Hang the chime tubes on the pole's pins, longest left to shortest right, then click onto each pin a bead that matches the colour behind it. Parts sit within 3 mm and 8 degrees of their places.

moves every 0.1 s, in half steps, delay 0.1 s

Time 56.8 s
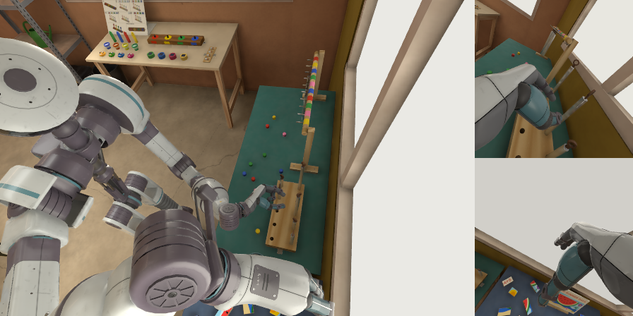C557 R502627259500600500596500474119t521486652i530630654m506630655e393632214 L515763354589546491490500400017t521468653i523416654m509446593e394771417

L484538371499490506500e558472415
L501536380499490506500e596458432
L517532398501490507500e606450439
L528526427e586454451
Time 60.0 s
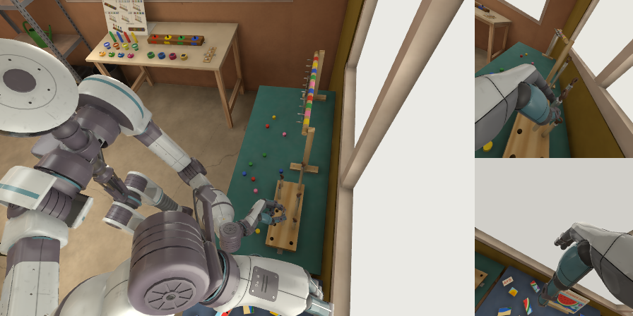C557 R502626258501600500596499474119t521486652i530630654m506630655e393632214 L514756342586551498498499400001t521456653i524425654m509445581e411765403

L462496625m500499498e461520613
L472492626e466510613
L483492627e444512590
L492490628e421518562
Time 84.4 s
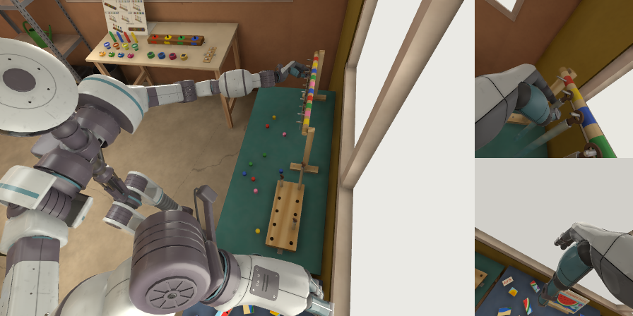C557 R502627259500600500596500474119t521486652i530630654m506630655e393632214 L570744535593533481481498402002t521459653i524428655m509445579e401728507

hold
hold
Lt501496499i501505499
L500502500t501500500i500501500
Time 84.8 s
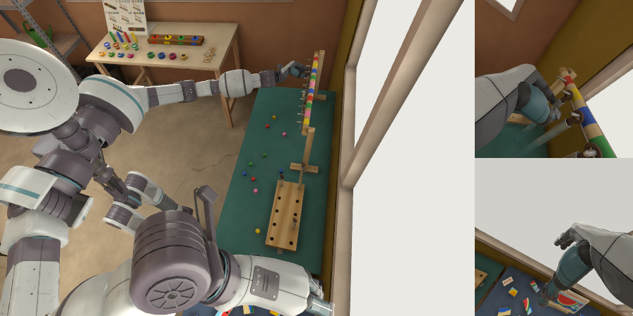C557 R502627259500600500596500474119t521486652i530630654m506630655e393633214 L570744535593533481481498402002t521459653i524428655m509445579e401728507

Lt500501500i500499500
hold
Lt500501500i500499500
Li500499500
Lt500505500i499494500m500500501
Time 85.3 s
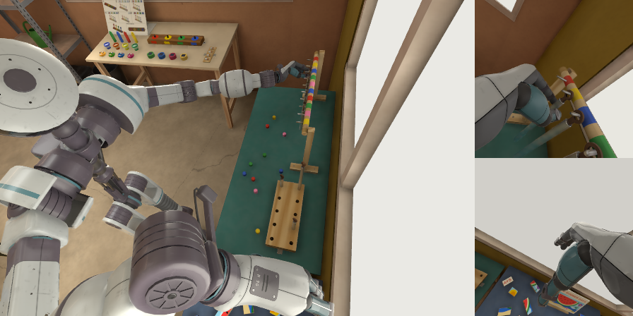C557 R502627259500600500596500474119t521486652i530630654m506630655e393633214 L570744535593533481481498402005t522461653i524426655m509445579e401728507

Lt500507500i499492499m500501506
Lt500505500m500501505
Lt500501500m500501509
hold
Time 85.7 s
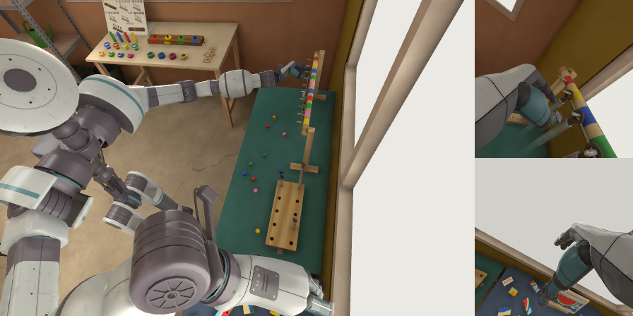C557 R502627259500600500596500474119t521486652i530630654m506630655e393633214 L570744535593533481481498402014t521467653i523419655m509446584e401728507

Lm500500506
hold
Lm499499503
hold
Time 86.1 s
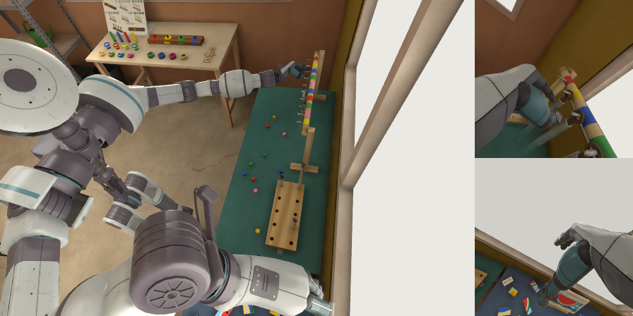C557 R502627259500600500596500474119t521486652i530630654m506630655e393633214 L570744535593533481481498402014t522466653i523418654m509446592e401728507

Lm500500501
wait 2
L487496502
L467488502
L442484482501496503500
L426488444500490504500e435528499
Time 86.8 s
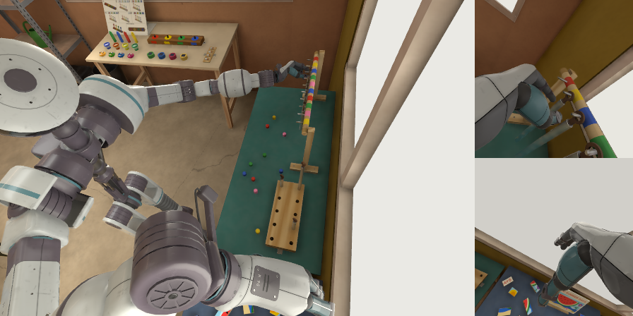C557 R502627259500600500596500474119t521486652i530630654m506630655e393633214 L568743536593533481481498402014t522466653i523418654m509446593e399728508

L423496403499486506500e440548476
L434502378499486506500e457560458
L446508366502486505500e474562447
L455512362502488505500e487562440
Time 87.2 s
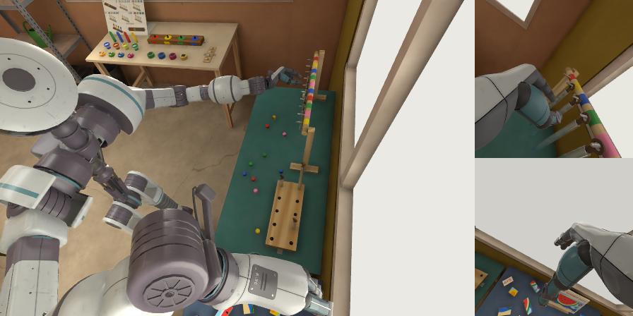C557 R502626259500600500596500474119t521486652i530630654m506630655e393632214 L553742520592536489489497401014t522466653i523418654m509446593e387736505

L460510360500488504500e496558436
L462510361500490504500e505556432
L463508359500490504500e510554428
L465510358500492504500e513552423
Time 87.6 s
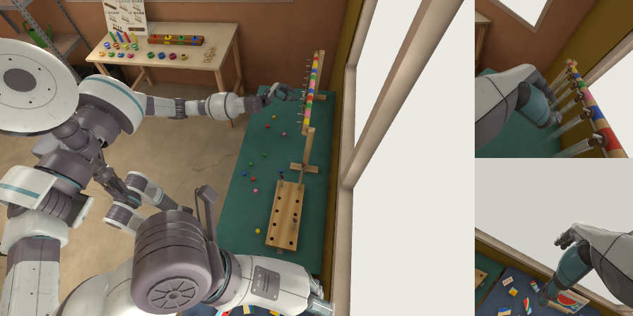C557 R502627259500600500596500474119t521486652i530630654m506630655e393632214 L545744493592539497498498400014t522466653i523418654m509446593e386748493

L469510356499492502500e518550416
L472510355501492503500e522546414
L472512355500492504500e525544409
L474508356500492504500e527540403
